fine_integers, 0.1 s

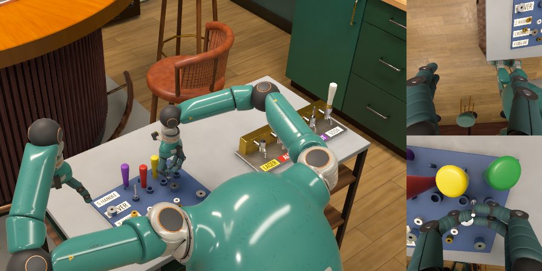R 519 -14 51, 1 0 -100, 36 -93 0, 0, tips 0 -10 131, 12 8 132, -12 6 130. L 276 421 307, -1 -1 -100, 0 -100 1, 126, tips 0 75 145, 12 -74 147, -12 -74 147. Base. Camera -745 634 1335, 67 -41 -62, -50 -87 4
51949,-1395,5097,-30866,-5735,-120,0,0,-1012,13054,1151,812,13179,-1152,565,13043,27611,42122,30730,31343,16,-80,12610,0,7514,14545,1152,-7406,14654,-1151,-7406,14654,0,0,0

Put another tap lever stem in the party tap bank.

52032,-1450,5097,-30870,-5734,-113,0,0,-906,12838,1151,621,12963,-1151,635,12962,27622,42120,30726,31343,16,-82,12610,0,7514,14545,1151,-7406,14654,-1151,-7406,14654,-11,0,0
